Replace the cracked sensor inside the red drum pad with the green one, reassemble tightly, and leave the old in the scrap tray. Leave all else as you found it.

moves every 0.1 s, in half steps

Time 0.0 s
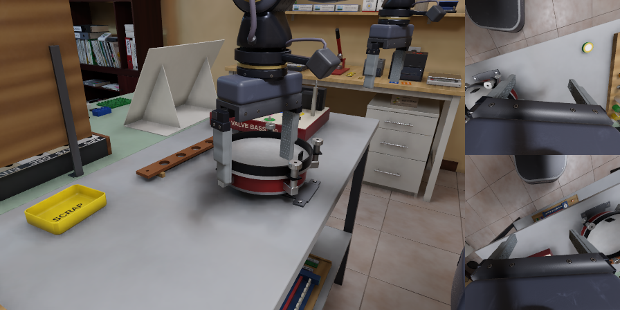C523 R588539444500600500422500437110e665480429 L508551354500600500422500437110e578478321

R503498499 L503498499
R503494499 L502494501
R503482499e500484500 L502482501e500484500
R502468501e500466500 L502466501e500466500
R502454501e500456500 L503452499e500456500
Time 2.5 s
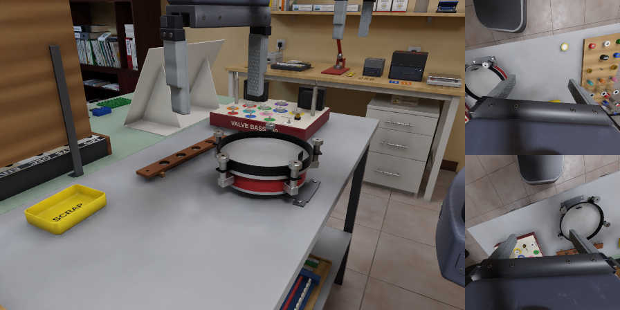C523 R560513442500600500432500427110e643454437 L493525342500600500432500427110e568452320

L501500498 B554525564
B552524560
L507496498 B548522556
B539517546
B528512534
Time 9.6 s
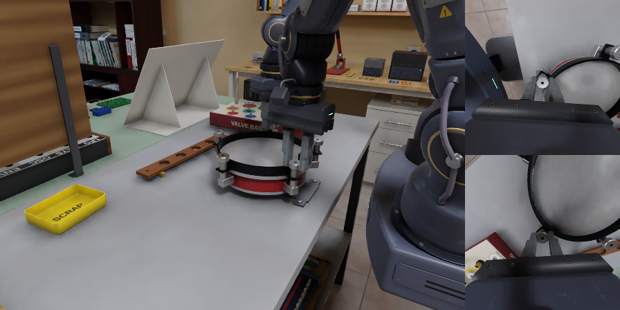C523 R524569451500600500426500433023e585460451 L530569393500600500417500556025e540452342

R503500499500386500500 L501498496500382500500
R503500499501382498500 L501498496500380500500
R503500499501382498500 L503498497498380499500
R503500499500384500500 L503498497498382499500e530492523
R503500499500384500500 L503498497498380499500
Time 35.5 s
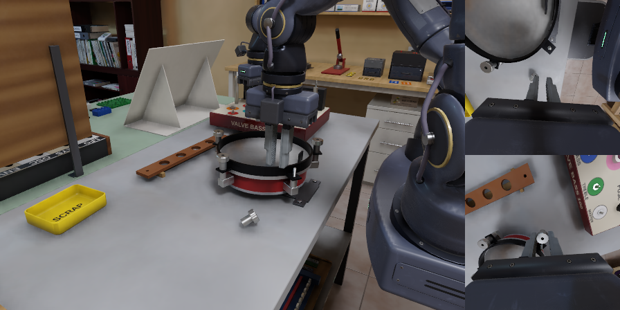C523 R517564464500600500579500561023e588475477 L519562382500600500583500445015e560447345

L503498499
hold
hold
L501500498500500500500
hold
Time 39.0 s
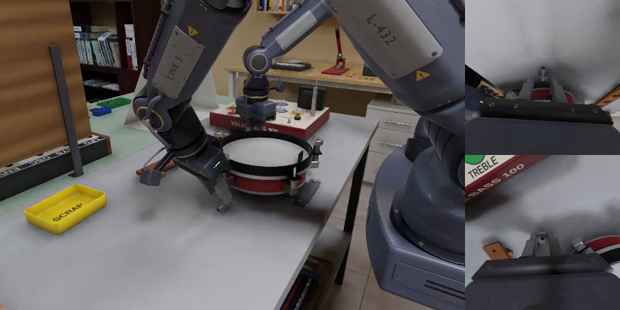C523 R515587466501600500566499425023e575478470 L494582388535588533431500573034e507476324

L507510504
L512524508
R502500501 L513530511e487514521
L511528510e487512519
L510518508
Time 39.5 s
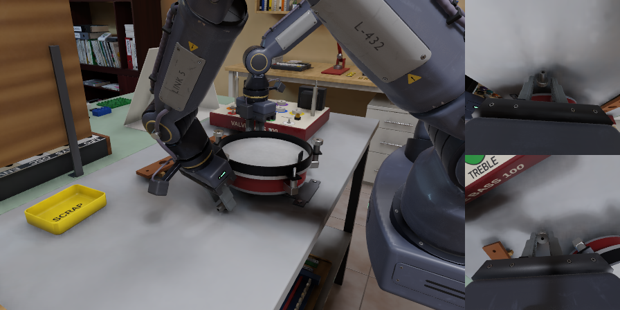C523 R515587466501600500566499425023e575478470 L496589391535588533431500573034e505479327

L507512504
L504506501
hold
hold
L502498501500500500481
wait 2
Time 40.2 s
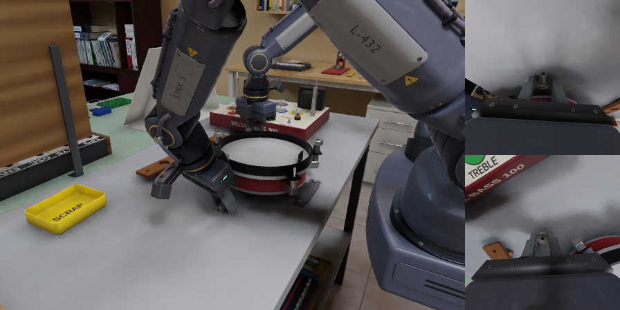C523 R515587466501600500566499425023e575478470 L497590391535588533431500573034e504480328

hold
hold
hold
L501496498
L496484488
L492474474
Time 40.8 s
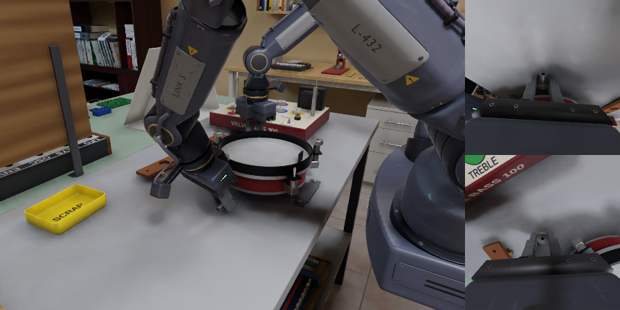C523 R515587466501600500566499425023e575478470 L496589390535588533431500573023e505479327

L494476449
L500486426
L504494419
L503498423
L504504438
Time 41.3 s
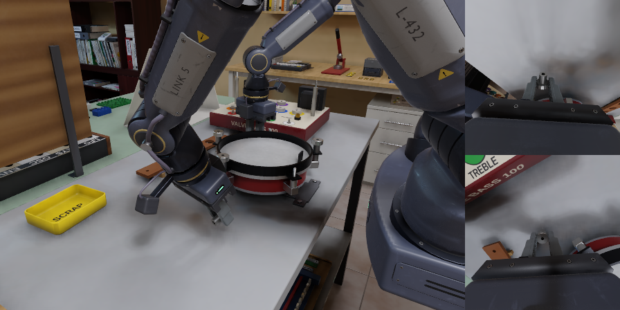C523 R515587466501600500566499425023e575478470 L495586372535588533431500573023e511475316

L503510459
L503514478
L503516492
L503514499
L500508500
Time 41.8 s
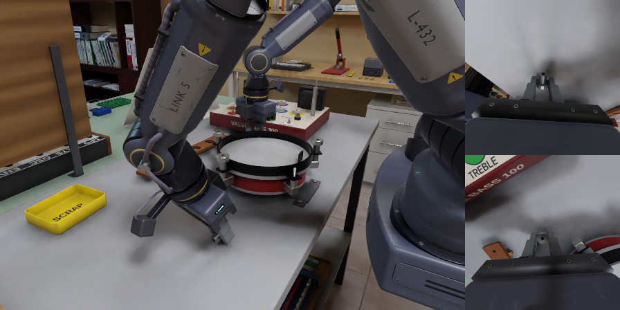C523 R515587466501600500566499425023e575478470 L496590367535588533431500573023e510476313

hold
L502500501
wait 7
L504500501500500500513
hold
hold
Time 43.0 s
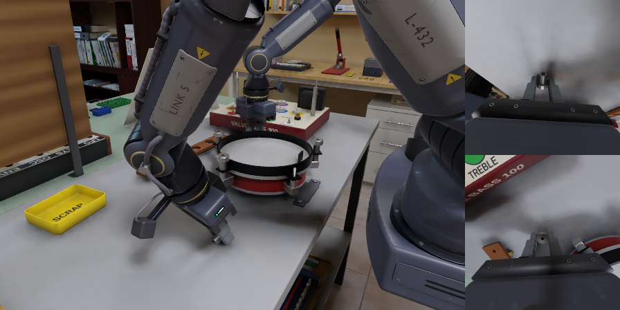C523 R515587466501600500566499425023e575478470 L496590367535588533431500573028e510477313

hold
hold
hold
L503498499487500513500
L503494499464500536500
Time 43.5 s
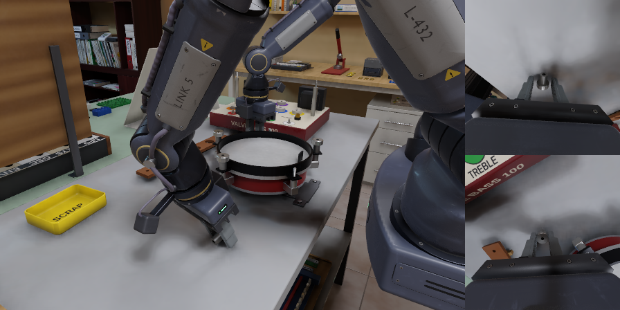C523 R515587466501600500566499425023e575478470 L496591366529592526431501573036e510475315

L504490501451500551500e546434581
L503488503452500553500e541450584
L501490503456500548500e531466589
L501490503457500547500e530474610
L501492503457500547500e531486625
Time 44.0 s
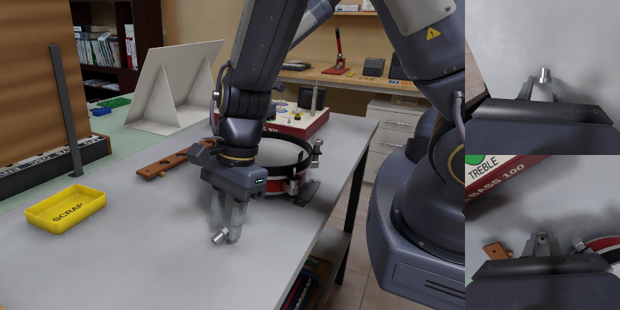C523 R515587466501600500566499425023e575478470 L496588367484597484431501573036e521463339

L502490505459500545500
L501492504469500536500
L501494503482500523500
L501498498490498511500
L501498498494498506500
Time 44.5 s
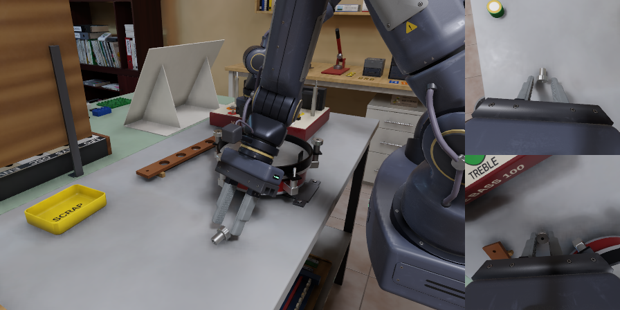C523 R515587466501600500566499425023e575478470 L496587368462586464431500572036e527463361

hold
L503500499
L503500499
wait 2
L499504496500502500500
L498510493
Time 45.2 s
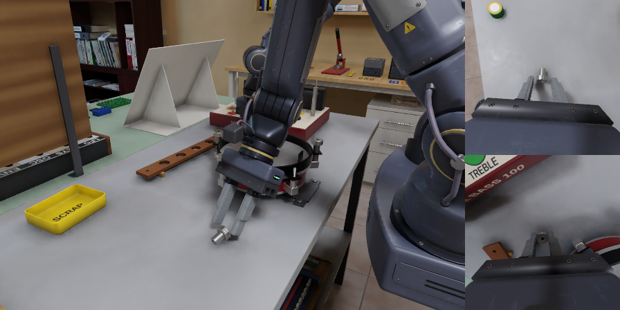C523 R515587466501600500566499425023e575478470 L496587368462585464431500573036e527464363

L500512494500502500500
L499508496500502500478
L501504496
hold
hold
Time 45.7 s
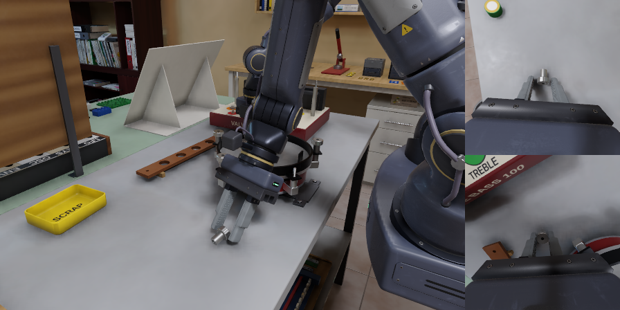C523 R515587466501600500566499425023e575478470 L496590367461585464432500574036e526465364

hold
hold
L501496498503500497500
L506484502514500484500
L515470507527500469500
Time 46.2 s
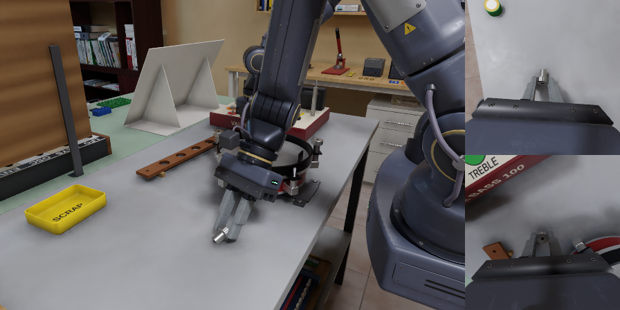C523 R515587466501600500566499425023e575478470 L497588367466588468432501574024e525463359

L529470514540500457500
L541476522550500447500
L546480526553500444500
L549488529553500442500
L553494531553500442500
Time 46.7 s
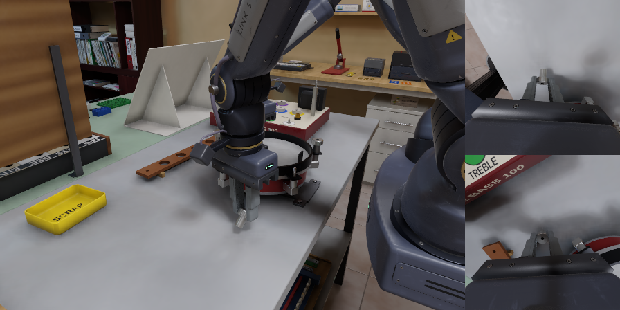C523 R516587466501600500566499425023e575478470 L507582373512599510432501574024e522462325

L553500531554500440500e448562423
L549506529557500439500e434586427
L535512522546500452500
L518516510525498475500
L509514503509500492500
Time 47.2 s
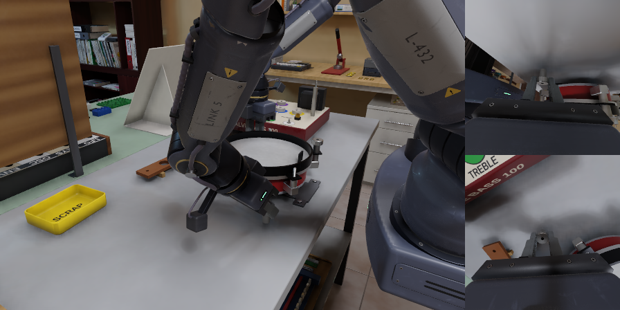C523 R515587466501600500566499425023e575478470 L516585379550573546432500573024e509480308

L506512500
L503508499
hold
hold
R502500501500500500511 L502504501498500499511
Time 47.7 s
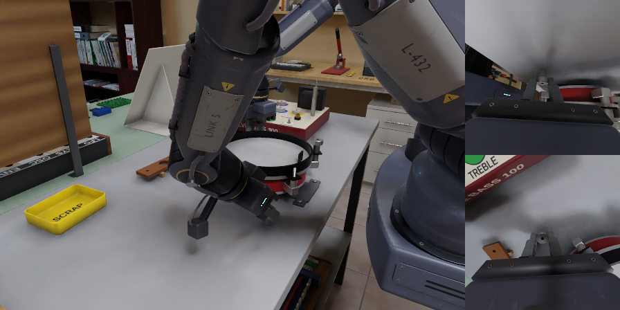C523 R515587466501600500566499425023e575478470 L517586379551572547432500574024e508482308

hold
hold
L503504499499500502500
hold
hold
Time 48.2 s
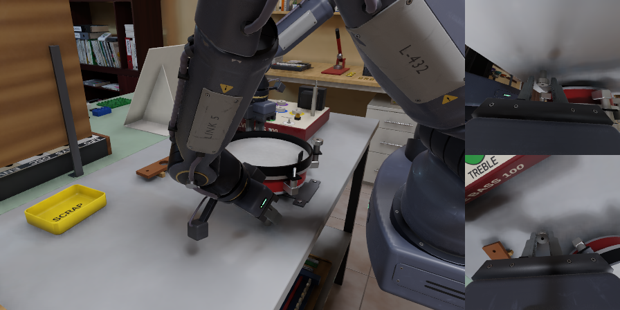C523 R515587466501600500566499425023e575478470 L517587379551572547433500574035e507483308

L502498501
hold
hold
R501498498
R501486498 L503492499
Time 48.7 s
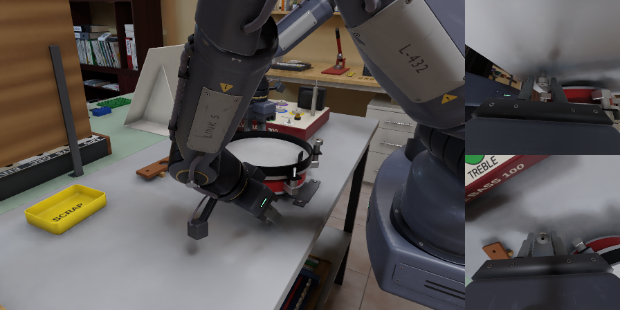C523 R515587466501600500566499425034e575478470 L517587379551572547433500574035e507482308

R503466499500504500500 L503480499
R503448499499528502506 L503468499497508503500
R503436499500570500500 L504456495493526508500
R506430496500598500500 L503448492490544516506
R510428491500608500500 L501442492488560521500
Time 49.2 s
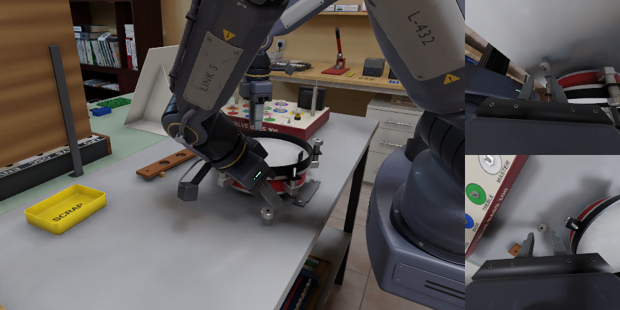C523 R516572465500600500516500401039e580470465 L517576377554579530452499588035e513474312

R518434479500608500500 L498440495490568524500
R526444467500608500500e530458462 L491442501493570527500
R536458455500610500500e532462462 L482448509497570528500
R543476449500608500500 L476456521499570527500
R544488445500608500500 L468466533504570527500
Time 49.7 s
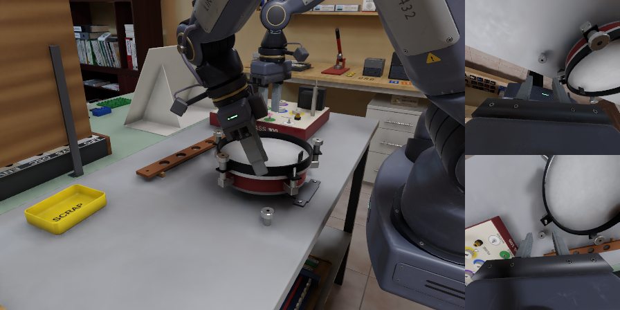C523 R524560454500600500424500436040e589459453 L512562380538592494517499598041e517467322

R545494443500608500500 L461478542507570528500
R547498444498608499500 L459490547510568527500
R547500442498612499500 L457498553512570525500
R547500444500608500500 L459502552516568520500
R547498442500608500500 L462504550519566519500
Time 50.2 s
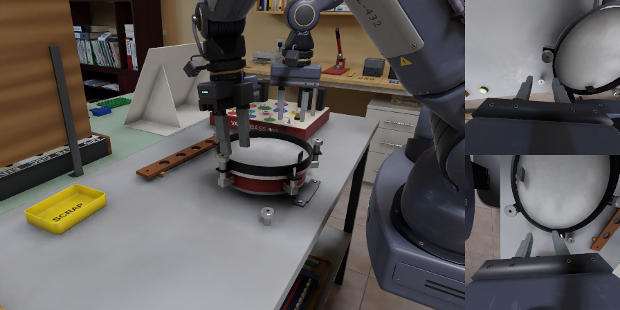C523 R537560439499600500405499531040e596452441 L500560394510599489574500568041e513469331

R547500442500610500500 L469506542518556515500
R545502441500612500500 L478506535516542510500
R541504448500600500500 L487508521511528506500
R536508457500582500500 L492508512509518505500
R525510470500558500500e503496454 L497506508505510504500
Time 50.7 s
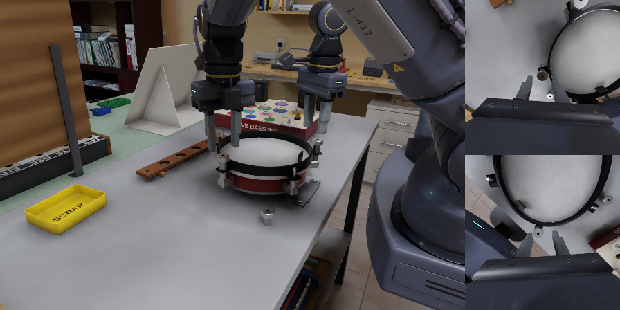C523 R547562426499600500464499593040e603448430 L495563401500600499591500541041e510472332

R514510484500536500500e495498458 L501504504504508501500
R506508494500520500500e494500475 L501502503
R504506499498510499500e495502484 L500502500502502501500
R502502501498504499500
R503500499500502500500
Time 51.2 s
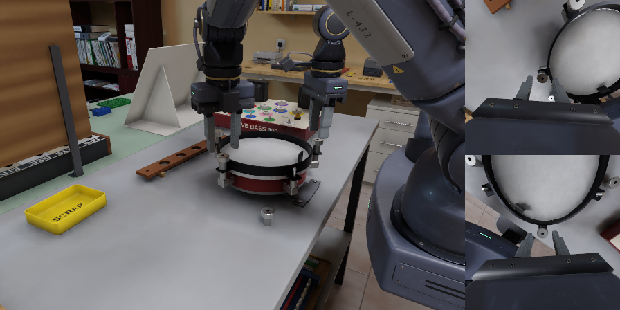C523 R548563424500600500478500597040e602448423 L495563401500600501592500538041e510472331

hold
hold
R502498501
R502506501 L502508501
R502520501e479506482 L503522499
R502528501e473508474 L503528499
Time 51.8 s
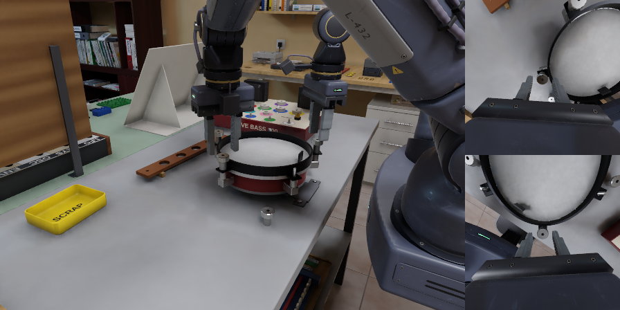C523 R548566424500600500478500598040e600448421 L495566401500600501592500539041e509473332

R503524499e476508477 L503524499
R503514499500500500474 L502512501500502500474
hold
L503500499
hold
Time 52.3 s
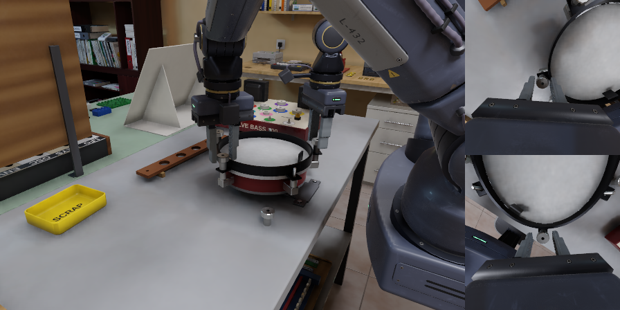C523 R548569424500600500478500598039e597449418 L495569401500600501593500538026e508475332

hold
hold
hold
hold
R503498499500472500500 L502498501500472500500
R503498499500426500500 L502498501500426500500
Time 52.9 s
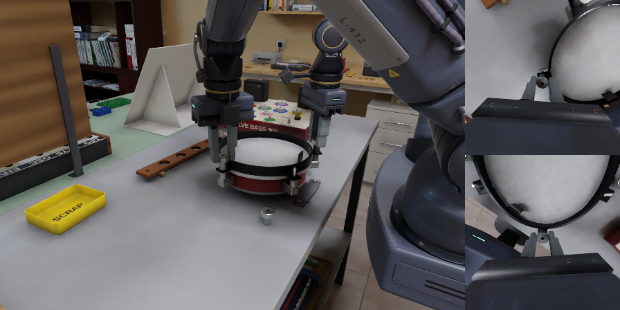C523 R548569424500600500471500596025e597449419 L495569401500600500589500545025e508474333

R503498499500392500500 L502498501500392500500
R503498499500382500500 L502498501500382500500
R503498499500378500500 L502498501500378500500
R503498499498380499500 L504498501500380500500
R503498499498380499500 L504498501500380500500
